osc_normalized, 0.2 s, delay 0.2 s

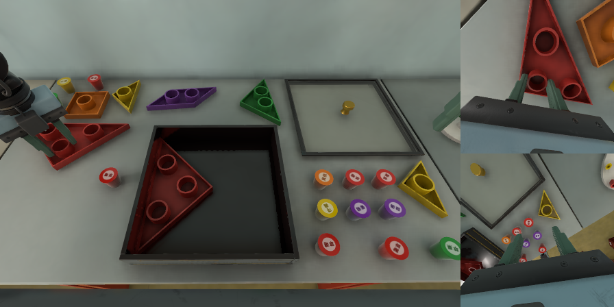R 425 -349 177, 0 -1 -100, -43 -90 1, 60. L 508 382 31, 0 0 -100, 70 -72 0, 39. Base. Head 0 55. Camera 211 0 418, 58 0 -82, 0 -100 0

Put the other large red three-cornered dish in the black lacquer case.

[0.000, 0.000, 0.000, 0.000, 0.000, 0.000, -0.08, -0.027, -0.208, 0.143, 0.000, 0.000, 0.000, 0.47, 0.000, 0.000, 0.000, 0.000, 0.000]
